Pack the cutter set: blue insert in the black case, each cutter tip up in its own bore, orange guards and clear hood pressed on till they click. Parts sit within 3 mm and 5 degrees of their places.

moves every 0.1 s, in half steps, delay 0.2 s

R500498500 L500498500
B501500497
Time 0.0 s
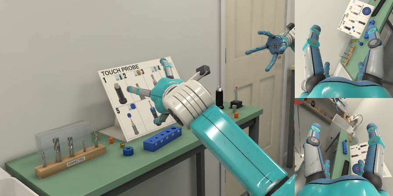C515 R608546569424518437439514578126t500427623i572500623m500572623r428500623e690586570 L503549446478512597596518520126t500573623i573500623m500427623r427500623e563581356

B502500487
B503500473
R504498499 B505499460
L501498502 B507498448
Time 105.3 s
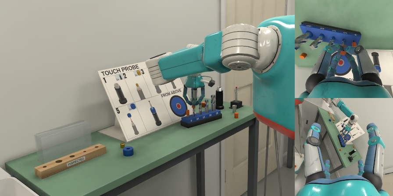C515 R668546575402518494496514599126t500427623i572500623m500572623r428500623e734585527 L541600590495599509497509400008t500509622i510500622m500487624r489500622e509548522

Li468497472r531496475
Li468497472r531496475
Li468496472r531496475
L502498499t500478485i468496473r531496476
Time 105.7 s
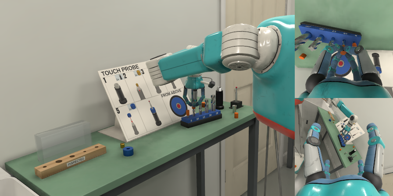C515 R668546575402518494496514599126t500427623i572500623m500572623r428500623e734585527 L542601590495599509497509400008t500509622i510500622m500487624r489500622e509549522

L502504499i468496473r531496476
L500510497i468496473r531496476
L499514498i468496473r531496476
L500516500i468496473r531496476
L500516500i468496473r531496476
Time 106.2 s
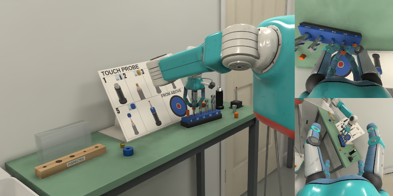C515 R668546575402518494496514599126t500427623i572500623m500572623r428500623e734585527 L542602590495599509497509400008t500509622i510500622m500487624r489500622e509549522

L500514497i468496473r531496476
L499516496i468496473r531496476
L499516498i468496473r531496476
L499512498t500479485i468496473r531496476
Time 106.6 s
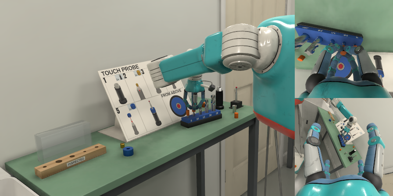C515 R668546575402518494496514599126t500427623i572500623m500572623r428500623e734585527 L542605590496599510497510401008t500509622i510500622m500487624r489500622e509551521

L498506497i468496473r531496476
L498502497i468496473r531496476
L499498498i468496473r531496476
L500498497i468496473m500538465r531496475
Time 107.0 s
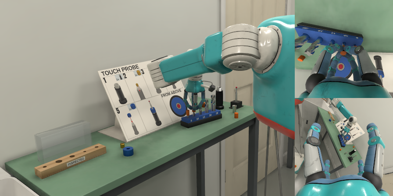C515 R668546575402518494496514599126t500427623i572500623m500572623r428500623e734585527 L542605590495599510497510401008t500509622i510500622m500487624r489500622e509551521

Li468496472r531496475
L499498498i468496473r531496476
Li468496473r531496476
Lt500484490i474498481m500532476r525498483
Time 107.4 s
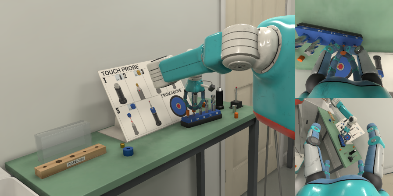C515 R668546575402518494496514599126t500427623i572500623m500572623r428500623e734585527 L542605590495599509497509400008t500509622i510500622m500487624r489500622e509551521

Lt500494497i490499495m500512494r509499495
Lt500501500i501500500m500499500r499500500
Lt500502500i502500500m500498500r498500500
Lt500503500i503500500m500497500r497500500
Lt500504499i503500499m500497499r497500499
Lt500514500i513500500m500489499r487500500
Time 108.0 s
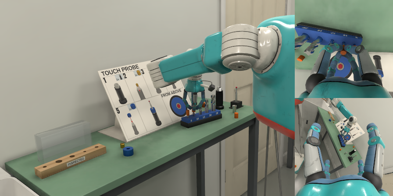C515 R668546575402518494496514599126t500427623i572500623m500572623r428500623e734585527 L541604590495599509497509400013t500511623i513500623m500485624r486500622e509551521

L502496499t500516500i515500500m500487499r485500501
Lr488500502
Lm500494500r494500501
hold
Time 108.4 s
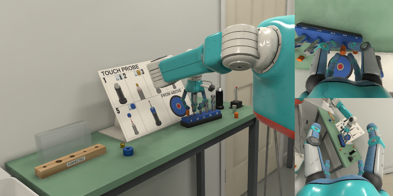C515 R668546575402518494496514599126t500427623i572500623m500572623r428500623e734585527 L541605590495599509497509400036t500525623i524500623m500475623r475500623e509551521

hold
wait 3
L500494497
L500488497
L502474499
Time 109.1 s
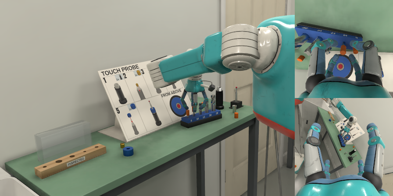C515 R668546575402518494496514599126t500427623i572500623m500572623r428500623e734585527 L542604590495599509497509400043t500529623i529500623m500472623r472500623e509551521

L506462498501502502500
L525454496502504503500
L550452496504506505500
L580462495506510508500
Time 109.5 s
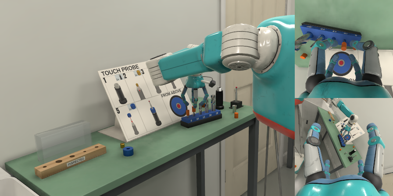C515 R668546575402518494496514599126t500427623i572500623m500572623r428500623e734585527 L543599590495599510496510401044t500529623i529500623m500472623r472500623e509549522

L600478497509512508500e546490535
L605500503510514510500
L606516511510514510500
L602534519510514510500
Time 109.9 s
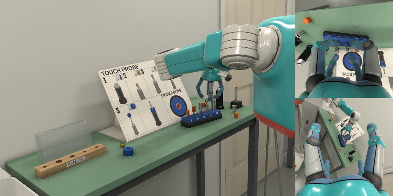C515 R668547575402518494496515599126t500427623i572500623m500572623r428500623e734585527 L560593590490598516488515402044t500529623i529500623m500472623r472500623e515546527

L592546526510514510500
L582554529512512508500
L568554530511510507500
L550544524507508505500
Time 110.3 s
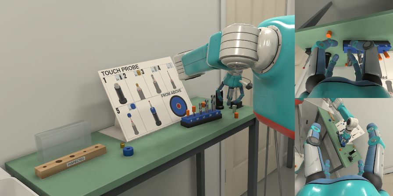C515 R668546575402518494496514599126t500427623i572500623m500572623r428500623e734585527 L581601595485596525476521405044t500529623i529500623m500472623r472500623e532549535

L531530516504506502500
L515514506
hold
hold
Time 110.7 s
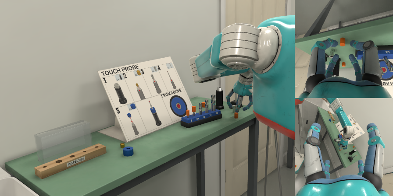C515 R668546575402518494496514599126t500427623i572500623m500572623r428500623e734585527 L591610600483594530470524408044t500529623i529500623m500472623r472500623e545552537

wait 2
L498504501t500497500i497500500m500504500r504500500
L497512505t500496500i496500500m500505500r505500500
L498520507m500505500r505500500
L498524507t500496500i496500500m500505500r505500500
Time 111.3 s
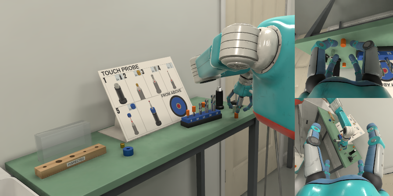C515 R668546575402518494496514599126t500427623i572500623m500572623r428500623e734585527 L591611600484594530470524408043t500528623i528500623m500472623r472500623e546553536

L498524504t500496500i496500500m500505500r505500500
L500518503t500496500i496500500m500505500r505500500
L500510500t500496500i496500500m500505500r505500500
L500504500t500496501i496500501m500505500r506500500
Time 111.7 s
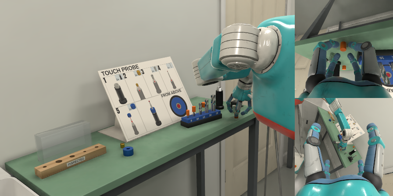C515 R668546575402518494496514599126t500427623i572500623m500572623r428500623e734585527 L590616602484594530470524408032t500523623i524500623m500478623r478500623e548555536

Lt500496501i496500501m500505500r506500500
Lt500496500i495500500m500505500r506500500
Lt500494500i494500500m500506500r506500500
Lt500494500i494500500m500506500r506500500
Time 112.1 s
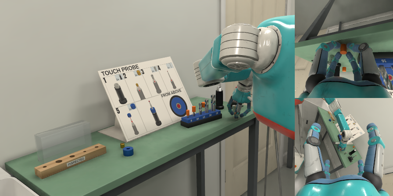C515 R668546575402518494496514599126t500427623i572500623m500572623r428500623e734585527 L590618602484594530470524408022t500518624i520500624m500483623r484500624e549556536

Lt500496500i494500500m500506500r506500500
Lt500494497i491500496m500510495r510500495
Lt500485490i477500485m500523484r523500484
L499496498t500476483i466500473m500533472r533500471
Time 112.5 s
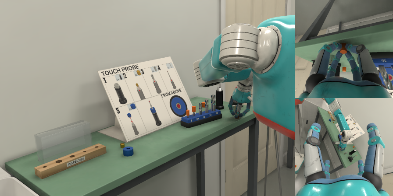C515 R668546575402518494496514599126t500427623i572500623m500572623r428500623e734585527 L590618602484594530470524408015t500515624i516500625m500487625r488500625e549556536

L499480498t500475481i465500470m500533471r533500470
L498458497i465500471m500531474r532500473
L485430494496498498500m500530475r529500476e472464510
L470414491493496498500t500477483m500529477r526500479e458454508
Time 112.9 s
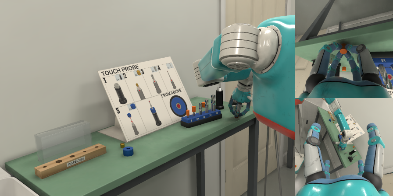C515 R668547575402518494496515599126t500427623i572500623m500572623r428500623e734585527 L590617602484594530470524408009t500513623i516500624m500491622r492500621e548555536

L449410484492496496500t500479486i465500474m501526480r523500483
L431420478489496496500t500477484i463500470m501529477r526500480
L414434476489496496500t500479486i465501473m501526480r523501483
L404450479489496496500t500477484i462501469m502529477r526501480
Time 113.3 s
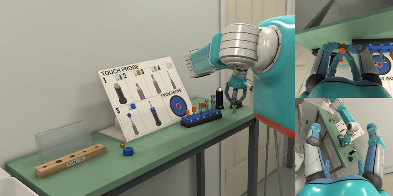C515 R668546575402518494496514599126t500427623i572500623m500572623r428500623e734585527 L583601600485595526473521406008t500513622i517500624m500491621r494500620e539547537

L398468484491494495500m502529477r526501480
L399484489491496495500t501479486i465501473m502526481r523501484
L414498495492496496500t501483490i470501479m503520487r517501490
L436508500t501483490i470501479m503520487r517501490
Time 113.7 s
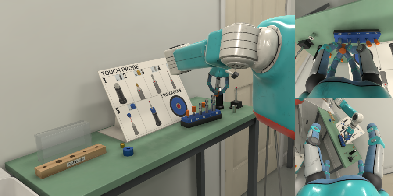C515 R668546575402518494496514599126t500427623i572500623m500572623r428500623e734585527 L563590596488598518477515404008t500513622i517500624m500491621r493500620e522543532

L467518501497498500500t501483489i468501477m503520486r517501489
L487518500t501483489i468501477m504521486r518501488
L499512498t501483489i468501477m504520486r518501488
Lt501483489i468501477m504520486r517502489
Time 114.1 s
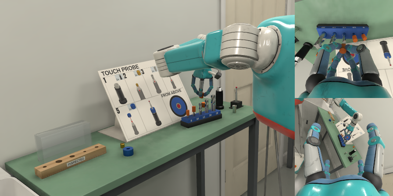C515 R668546575402518494496514599126t500427623i572500623m500572623r428500623e734585527 L549592595490599513479511403009t500513622i517500624m500491622r493500621e515543528

Lt501482489i468501476m504520486r517502489
Lt501482489i468501476m505520487r517502489
L500498497499500498500t501482489i468501476m505520487r517502490
L498500501494500492500t501482489i468501476m505520487r517502490
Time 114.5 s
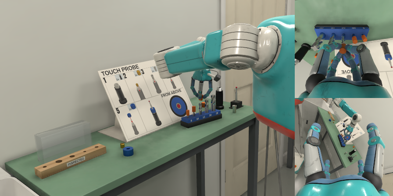C515 R668546575402518494496514599126t500427623i572500623m500572623r428500623e734585527 L549593595489599513479511403009t500513622i517500624m500491622r493500621e515544528

L495502504489500486500t501482489i467502475m505520487r516502490
L495504504488500484500t501482489i467502475m505520487r517502490
L497504502489500486500t501482488i467502474m505521486r517502489
L498506501493500491500t501481488i466502473m505521486r518502489
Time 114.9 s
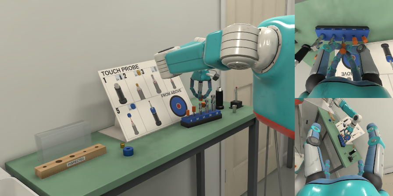C515 R668546575402518494496514599126t500427623i572500623m500572623r428500623e734585527 L549594596495600509480507402009t500513622i516500624m500490622r492500622e516545528

L498504501495500494500t501481487i465502472m505522485r518502488
L499506498t501480487i465502472m505522485r519502488
L499506498t501480487i465502472m505523485r519502488
L498506501t501479486i465502471m505523483r519502487
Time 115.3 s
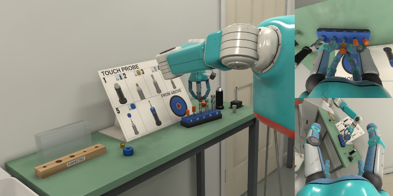C515 R668546575402518494496514599126t500427623i572500623m500572623r428500623e734585527 L548596596503600502480503402009t500513622i516500623m500490622r492500622e518545529

L497504502t501479486i465502471m506524483r520502487
L500504500t501479485i464502470m506525482r520502486
L500504497t502478485i464502470m506525482r520502486
L500502497t502478485i464502470m506525482r521502486
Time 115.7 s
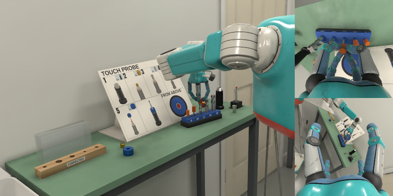C515 R668546575402518494496514599126t500427623i572500623m500572623r428500623e734585527 L548598597503600502480502402009t500513622i516500623m500490622r492500622e518546529

Lt502477484i463502469m506526481r521502486
Lt502477484i463502468m506527481r521502486
Lt502477483i462502467m506527480r522502485
Lt502476483i462502466m506528479r523502485
L500504497t502476482i462502465m506528478r523502484
L502510499t502476483i462502465m506528479r522502485
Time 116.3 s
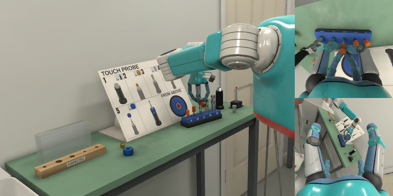C515 R668546575402518494496514599126t500427623i572500623m500572623r428500623e734585527 L548599596503600502480502402009t500513622i516500623m500490622r493500621e518547529

L502514499t502476483i461502465m506528479r522502485
L499516498t502477484i462502465m506528479r522502485
L499518498t502477484i461502465m506528479r522502485
L502514499t502477483i461502465m507528479r522502485e501500502
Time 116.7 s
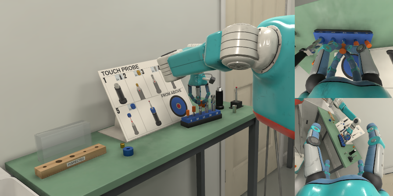C515 R668546575402518494496514599126t500427623i572500623m500572623r428500623e734585527 L548601596503600502480502402009t500512622i516500623m500490622r493500622e518548529

L500516497t502477483i462502465m507528479r521502485
Lt502477483i462502464m507527479r521502485
L499510498t502477484i461502465m507527479r521502486
L500506497t502477484i461502465m507527480r520502487
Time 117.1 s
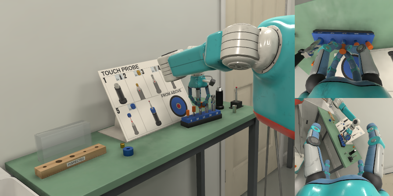C515 R668546575402518494496514599126t500427623i572500623m500572623r428500623e734585527 L548603596503600502480503402009t500512622i516500623m500490622r493500621e518547529

L500500497t502477484i461502465m507527480r520503487
L499498498t502477484i461502465m507527480r520503487
L499496498t502477484i461502465m507527480r520503487
Lt502477484i461502465m508527480r520503487
Lt502477484i461502464m508527480r520503487
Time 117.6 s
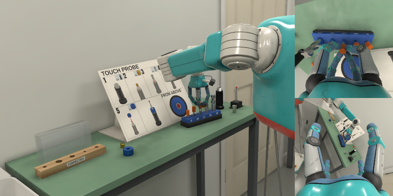C515 R668546575402518494496514599126t500427623i572500623m500572623r428500623e734585527 L548602596503600502480503402009t500512622i516500623m500491621r493500621e518547529

Lt502477484i461502464m508527480r520503487
Lt502482488i468502475m503522485r515502491
Lt501493497i487501494m502508496r506501497
Lt500501500i501500500m500499500r499500500
Lt500502500i502500500m500498500r498500500
Lt500503500i502500500m500497500r497500500
Lt500503500i503500500m500496500r496500500
Lt500514500i512500499m500484500r482500500
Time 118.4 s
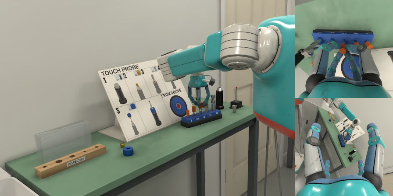C515 R668546575402518494496514599126t500427623i572500623m500572623r428500623e734585527 L548602596503600502480502402013t500515622i519500624m500489622r491500622e518547529

Lt500514500i513500499m500483501r481500501
Lt500511501i509500500
Lr491500501
hold
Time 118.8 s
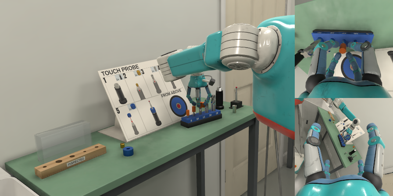C515 R668546575402518494496514599126t500427623i572500623m500572623r428500623e734585527 L548602596503600502480502402034t500526623i527500623m500478622r479500622e518547529

L502496499
Li499500500m500499500r499500500
L502492499
L500488497
L499478498
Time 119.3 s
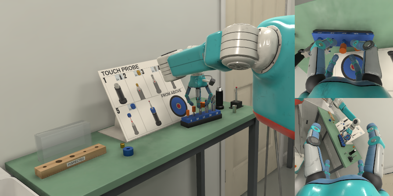C515 R668546575402518494496514599126t500427623i572500623m500572623r428500623e734585527 L548602596503600502480502402047t500530624i531500623m500470623r471500623e518547529

L499466498
L500444500
L499426498
L500420497
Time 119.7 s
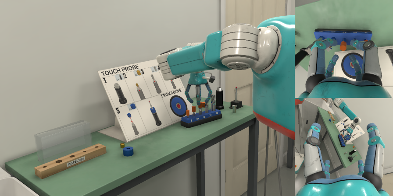C515 R668546575402518494496514599126t500427623i572500623m500572623r428500623e734585527 L548598596503600502480502402047t500530624i530500623m500470623r470500623e518545529

L500422497
L500438497
L500460497
L500480497
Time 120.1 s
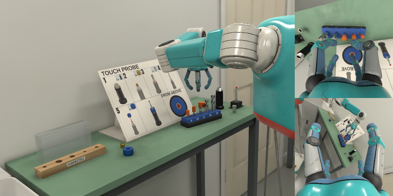C515 R668546575402518494496514599126t500427623i572500623m500572623r428500623e734585527 L548582597503600502480503402047t500530624i530500623m500470623r470500623e517538530

hold
hold
L502498499 B501500499
B510500491
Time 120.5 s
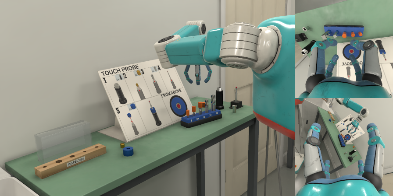C515 R668546575402518494496514599126t500427623i572500623m500572623r428500623e734585527 L548577596503600502481502402047t500530624i530500623m500470623r470500623e516536530

B525500475
L501502507 B538499457
R503502510 B545498446
L502498503 B545498445
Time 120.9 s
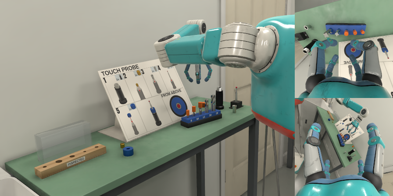C515 R669546578402518496498514599126t500427623i572500623m500572623r428500623e735585530 L549577602503600502479503402047t500530624i530500623m500470623r470500623e517536538

B537496461
B523494483
R498496494 L497496492
hold
